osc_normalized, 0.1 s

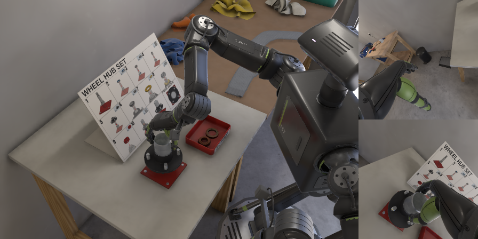R 479 -92 146, 0 -1 -100, 83 -56 0, 59, tips 15 8 124, 24 81 125, 5 81 126, -10 43 56, -22 41 51. L 400 362 224, 0 0 -100, -100 0 0, 96, tips 15 12 123, 21 -106 124, 4 -106 125, -13 -107 122, -28 -104 102. Base. Camera 539 612 989, -11 -68 -72, -99 16 0

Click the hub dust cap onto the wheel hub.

[0.000, 0.000, 0.000, 0.000, 0.000, 0.000, -0.61, 0.000, 0.017, 0.003, 0.003, -0.010, 0.001, 0.003, -0.011, 0.000, 0.000, -0.002, 0.012, 0.003, -0.004, 0.011, 0.000, 0.000, 0.000, 0.000, 0.000, 0.000, -1.00, 0.000, 0.000, 0.000, 0.000, 0.000, 0.000, 0.000, 0.000, 0.000, 0.000, 0.000, 0.000, 0.000, 0.000, 0.000, 0.000, 0.000, 0.000]
